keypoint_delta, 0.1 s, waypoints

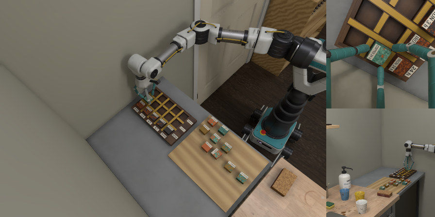R -207 1094 696, -1 100 -1, -71 -1 -71, 51, tips 0 -32 199, 28 16 199, -28 16 199. Base. Camera 1145, -10 87 49, 99 11 0

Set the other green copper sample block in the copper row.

R585479438480499519520499481t500500500i500500500m500500500 B500500500
